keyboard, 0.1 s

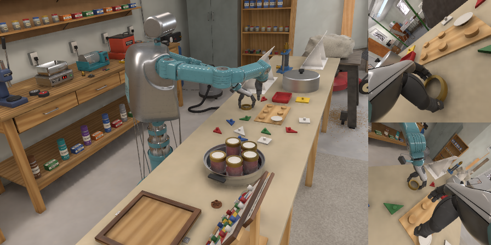R 386 648 1619, 0 100 0, 25 0 97, 81, tips 15 -1 124, 24 95 125, 6 95 126. L 354 801 1824, 0 100 0, -100 0 -1, 66, tips 15 -6 124, 23 -87 125, 6 -86 125. Base. Camera 818, -4 44 90, 100 8 0

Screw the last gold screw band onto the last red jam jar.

R> d3 f2 s1 e3 x1 L> r6 x15
